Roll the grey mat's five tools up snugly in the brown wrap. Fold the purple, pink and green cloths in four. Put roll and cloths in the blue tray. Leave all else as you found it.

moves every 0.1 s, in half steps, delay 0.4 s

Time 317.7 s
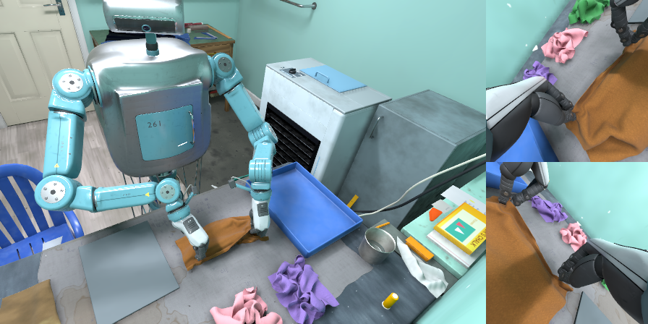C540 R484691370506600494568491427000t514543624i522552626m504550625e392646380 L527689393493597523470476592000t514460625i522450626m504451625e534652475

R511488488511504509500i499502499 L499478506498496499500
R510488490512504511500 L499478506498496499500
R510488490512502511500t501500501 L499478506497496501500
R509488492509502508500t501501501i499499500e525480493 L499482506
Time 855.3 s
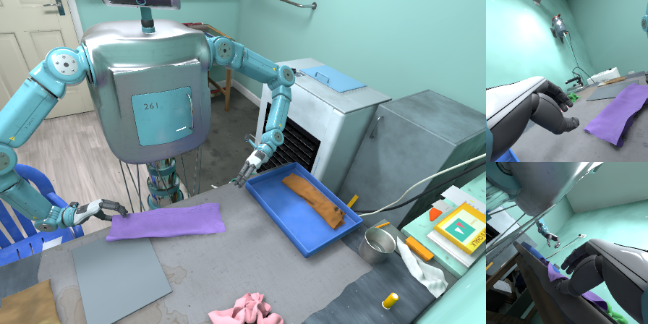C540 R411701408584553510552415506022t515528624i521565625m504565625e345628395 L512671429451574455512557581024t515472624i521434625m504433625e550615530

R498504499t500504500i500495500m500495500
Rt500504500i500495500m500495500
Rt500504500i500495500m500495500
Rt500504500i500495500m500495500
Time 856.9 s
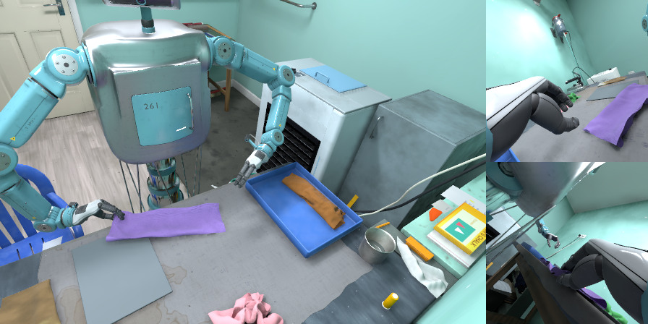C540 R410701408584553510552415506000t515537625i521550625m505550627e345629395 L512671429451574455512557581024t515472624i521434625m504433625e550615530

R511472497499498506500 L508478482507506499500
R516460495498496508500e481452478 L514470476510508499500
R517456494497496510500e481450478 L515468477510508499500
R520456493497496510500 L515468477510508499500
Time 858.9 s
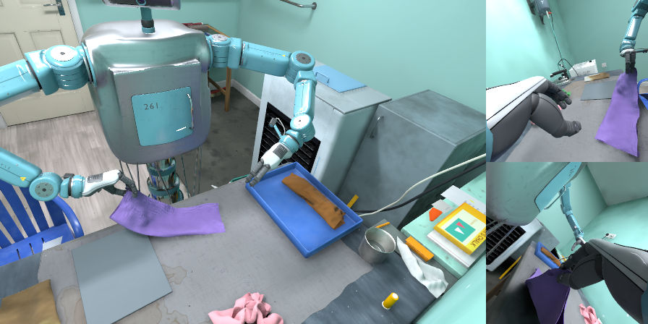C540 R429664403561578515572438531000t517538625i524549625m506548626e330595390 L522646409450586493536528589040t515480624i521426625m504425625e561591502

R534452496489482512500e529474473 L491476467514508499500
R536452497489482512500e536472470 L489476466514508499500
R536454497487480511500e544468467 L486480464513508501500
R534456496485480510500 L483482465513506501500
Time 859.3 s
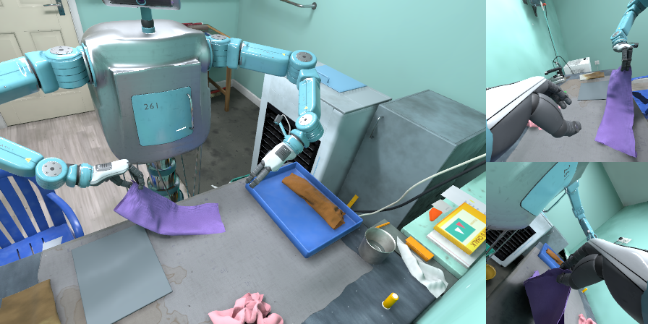C540 R435653402552584515573447544000t517538625i524549625m506548626e333590387 L521640403451587505542518589040t515480624i521426625m504425625e559587491

R533460498485480510500 L480486470515504502500
R532466500486478508500 L478490474512504502500
R531470502487478507500 L477494476511504501500
R527476501490482506500 L480496479511502501500
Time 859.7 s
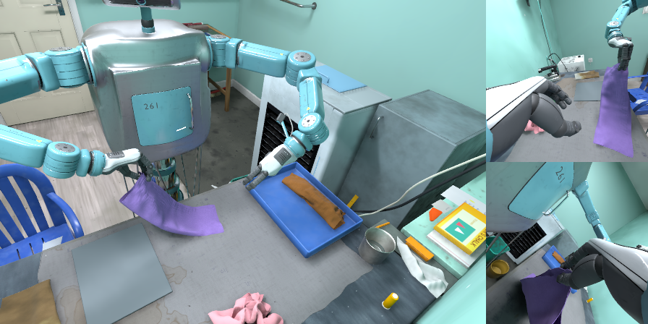C540 R442644401543589513570458558000t516538625i524549625m506548626e340584381 L519635397451586517547509588040t515480624i521426625m504425625e556583479

R518484501493488505500 L483498486508502502500
R509492500496494503500 L491500492
hold
L500500500
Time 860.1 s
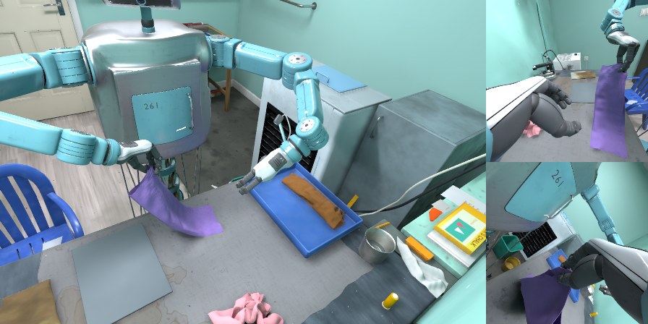C540 R449637401535593510562469572000t516538625i524549625m506548626e351576375 L514633391451583527550502587040t515480624i521426625m504425625e551582469

hold
hold
R510494503496498503500 L507494504502496501500
R518486508491496504500 L514486508501494503500
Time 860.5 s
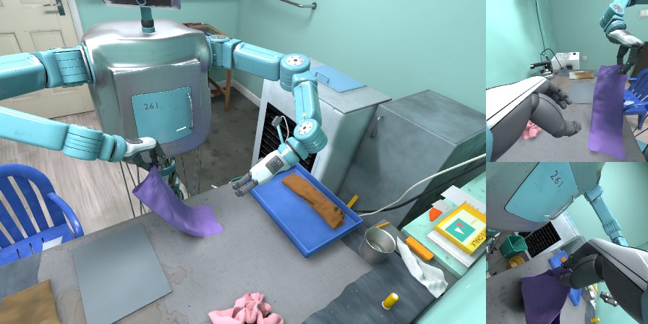C540 R450635401533594509559472575000t516538625i524549625m506548626e356573373 L512633390451582529551500586040t515480624i521426625m504425625e549582465

R528478511487496507500 L522480510503492504500
R533476514485496510500 L525476512502492505500
R533474514485494510500 L527474513502490505500
R535474515483494509500 L526474515503490506500
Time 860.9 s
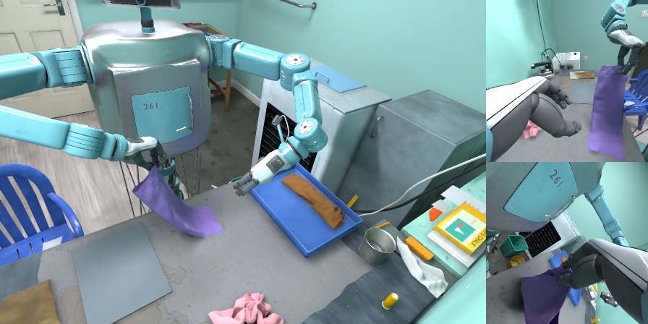C540 R451634401532594508559474576000t516538625i524549625m506548626e357572373 L513632390450582529549499587040t515480624i521426625m504425625e549582466

R535474515484494507500 L527474513504490505500
R535474515484494507500 L527474513503490504500
R535474515484494507500 L527476513502490505500
R535474515483494509500 L528476516503490506500
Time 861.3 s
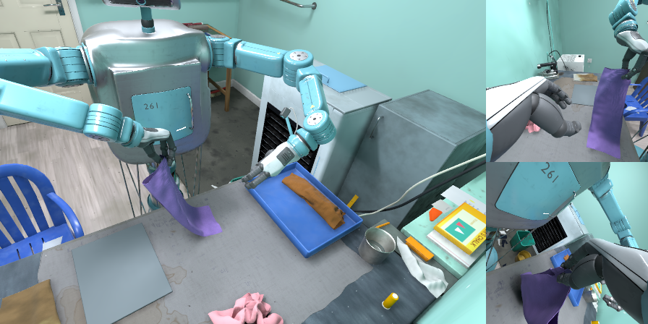C540 R458629403526597499557486581000t516538625i524549625m506548626e367562372 L518627393445579526543500590040t515480624i521426625m504425625e552580470

R535474515483494509500 L528474516503490506500
R533474514483494506500 L527474513502490505500
R532474516483494506500 L527474513502490505500
R533474514484494507500 L527474513502492505500
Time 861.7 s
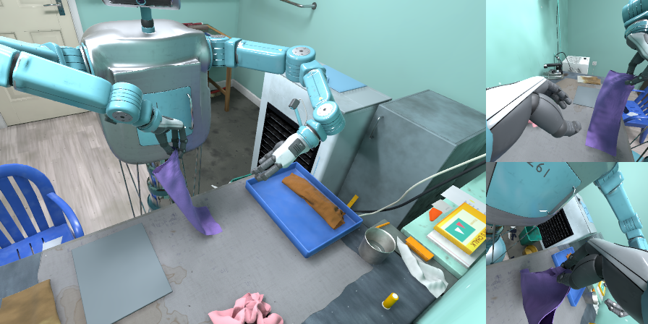C540 R465624406520597488554499584000t516538625i524549625m506548626e379550375 L524622396440577524536500593040t515480624i521426625m504425625e554578475

R535474515484494507500 L527474513502492505500
R533476514484494507500 L525476512502490505500
R527480513485496506500 L521480512500492504500
R519486511489496503500 L516486509501494503500
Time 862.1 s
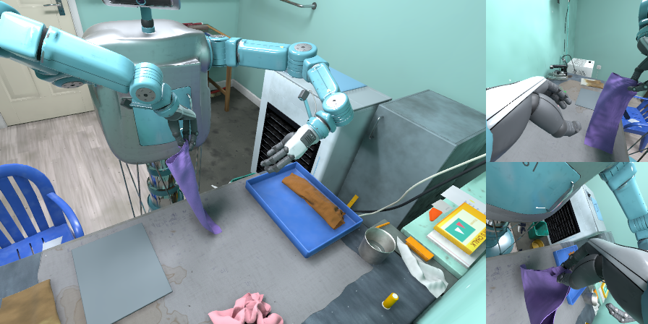C540 R472618409515596477550512586000t516538625i524549625m506548626e391541381 L529616398435574520529500596040t515480624i521426625m504425625e556577480

R510492506 L507492504
hold
L500500500
hold
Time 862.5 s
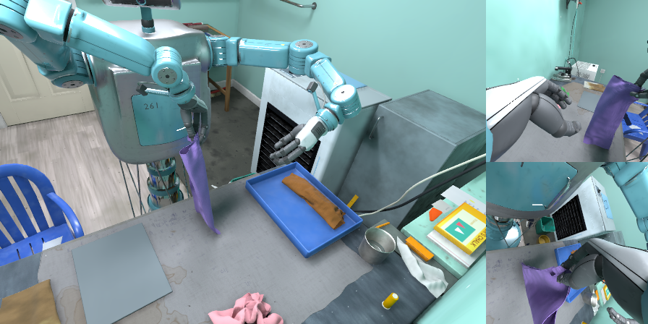C540 R478614411512594468546523586000t516538625i524549625m506548626e400535388 L534612401432571517524500597040t515480624i521426625m504425625e557575484

hold
hold
hold
hold
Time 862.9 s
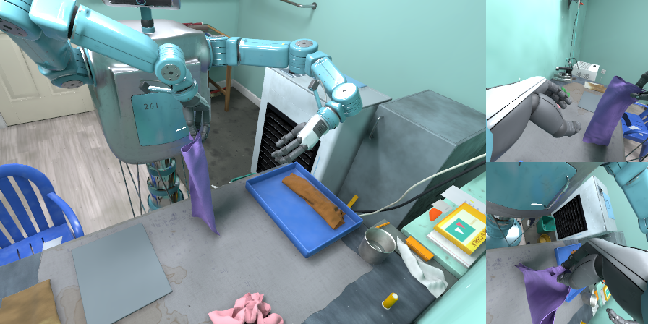C540 R479613412512593466545525586000t516538625i524549625m506548626e402534390 L535611401432571516523500597040t515480624i521426625m504425625e557575485

hold
hold
hold
hold
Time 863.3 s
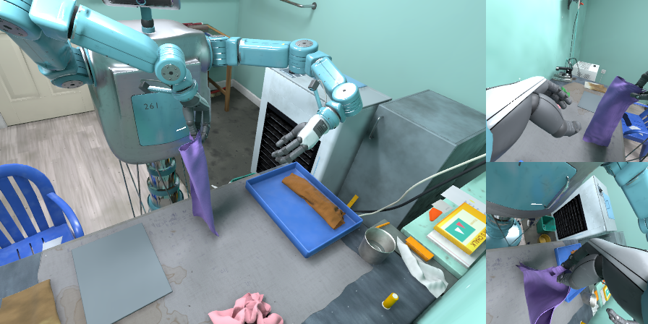C540 R479613412512593467545525586000t516538625i524549625m506548626e402534390 L535611401432571516523500597040t515480624i521426625m504425625e557575485

hold
hold
hold
hold
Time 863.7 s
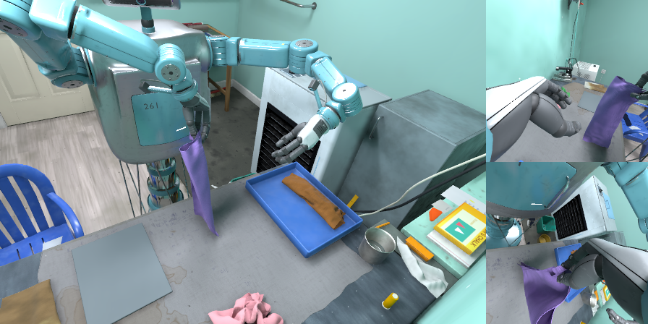C540 R479613412512593467545525586000t516538625i524549625m506548626e402534390 L535611401432571516523500597040t515480624i521426625m504425625e557575485

hold
R500500500499496502500 L498498499
R499500497499490502500 L497496498
R499500497499484502500 L493494496500502500500
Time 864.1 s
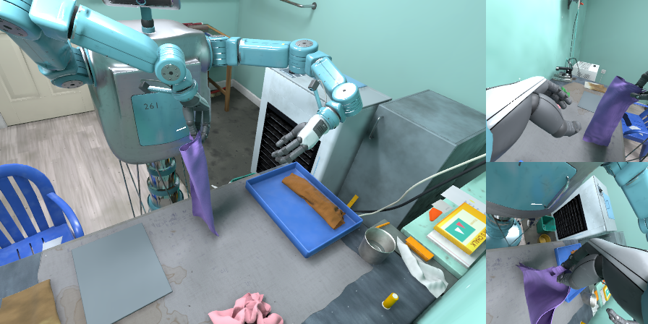C540 R479613412512593467545525586000t516538625i524549625m506548626e402534390 L535611401432571516523500597040t515480624i521426625m504425625e557575485

R498498499501482503500 L491494495500504500500
R500498500501480503500 L491494495
R500500500499478502500 L491494495500504500500
R500500500499476502500 L490492494
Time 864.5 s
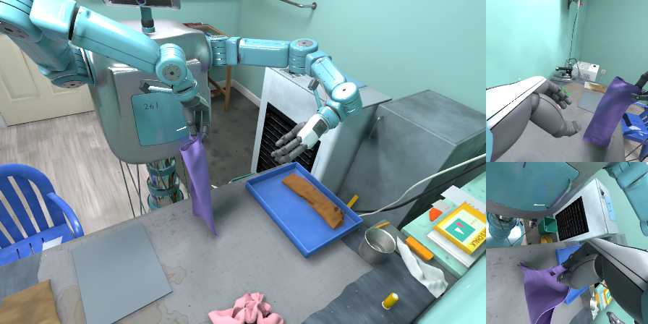C540 R479613411513593467541526588000t516538625i524549625m506548626e402535389 L534610401432571516523500597040t515480624i521426625m504425625e557575485

R498500499499478502500 L490492494500502500500
R499498497499478502500 L491492495500502500500
R500498500499478502500 L491494495500504500500
R500500500499478502500i495484493 L491494495
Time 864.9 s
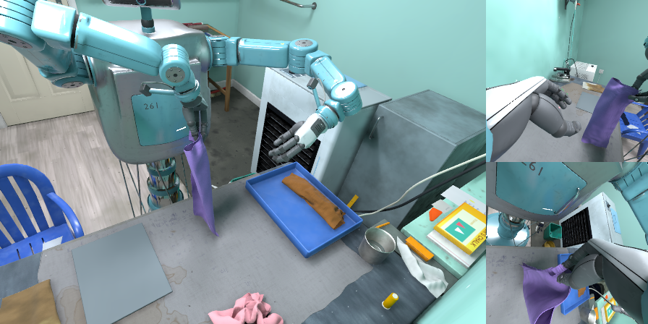C540 R479613411516594469526526593000t516538625i524549625m506548626e403538386 L533609400432571518526500597040t515480624i521426625m504425625e557574483

R498500499499478502500 L490494494500504500500
R498500499498478503500 L490492494
R500498500498478503500 L491492495500504500500
R500500500499478502500 L491494495
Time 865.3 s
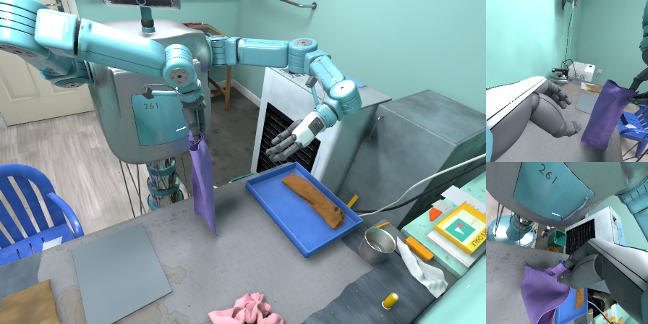C540 R479613411520594471511527596000t516538625i524549625m506548626e405541384 L531607399433571520528500596040t515480624i521426625m504425625e556574482

R500500500499478502500 L491494495501504503500
R498500499499478502500 L490492494
R500498500499476502500 L491492495500502500500
R500498500499478502500 L491492495498504499500
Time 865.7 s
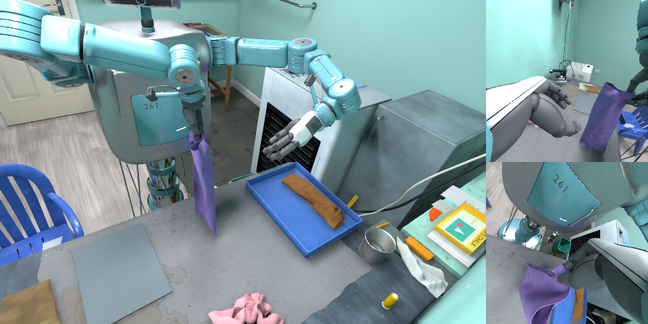C540 R479612411523594474494528596000t515538625i522549625m506548626e407544383 L529606398433571521530500595040t515480624i521426625m504425625e555573480

R500500500498478503500 L491494495500504500500
R501500498498478503500 L490494494
R500500500497478501500 L490492494500502500500
R500498500497478501500 L491492495500504500500
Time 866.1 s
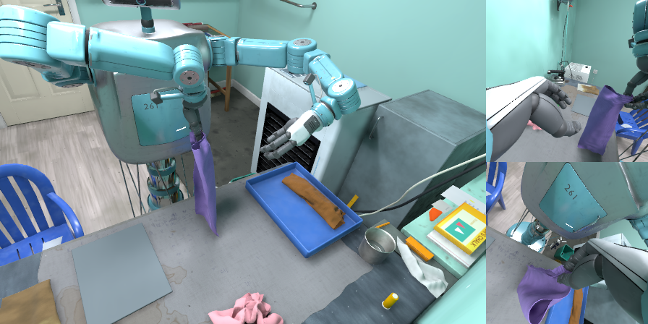C540 R479612411526594478478528593000t515538625i522549625m506548626e409546382 L527604397433571523532500595040t515480624i521426625m504425625e554572478

R498498499499478502500 L491492495500504500500
R499500497499478502500 L491494495500504500500
R501500498497478501500 L491494495
R500498500497476501500 L491492495500502500500
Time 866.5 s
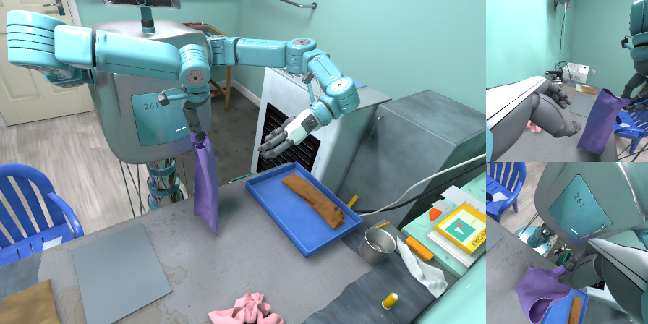C540 R479612411528594480463529588000t515538625i522548625m506548626e411548383 L525603396434571524534500594040t515480624i521426625m504425625e553572476

R499498502497476501500 L490492494500504500500
R498500499497478501500 L490494494
R499500497497482501500 L491494495500502500500
R500500500499484502500 L495494497500502500500
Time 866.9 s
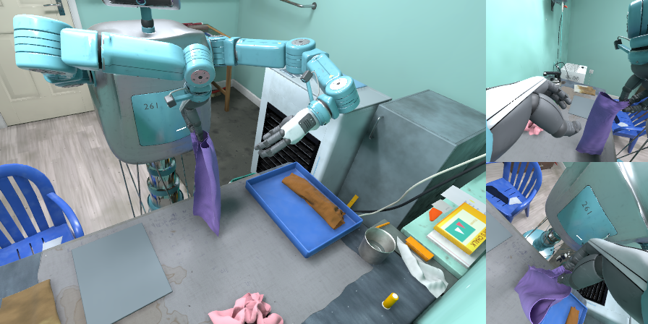C540 R479612411530594484449530580000t514538625i522548625m506548626e414549383 L523601395434571526536500593040t515480624i521426625m504425625e552571474

R501500503500488500500 L497496498
R500500500500494500500
L498500499
hold
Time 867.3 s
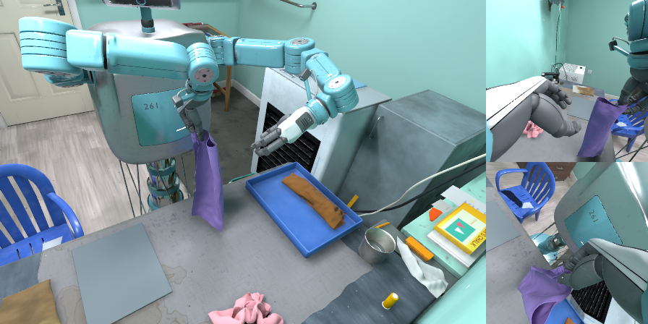C540 R479612411531594487437531571000t514538625i522548625m506548626e416550384 L521600394435571527538500592040t515480624i521426625m504425625e551571472

hold
hold
hold
hold
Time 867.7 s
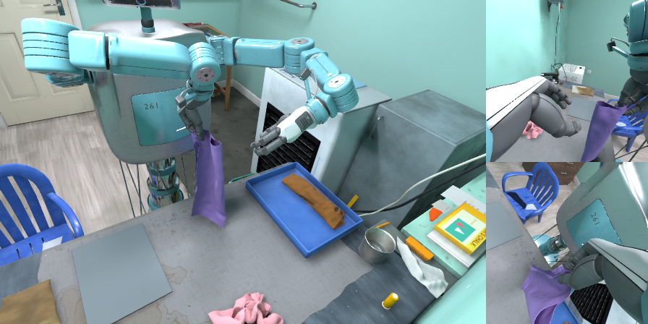C540 R479612411532594488434531569000t514538625i522548625m506548626e416550384 L520599393435571528539500592040t515480624i521426625m504425625e551570472

hold
hold
hold
hold
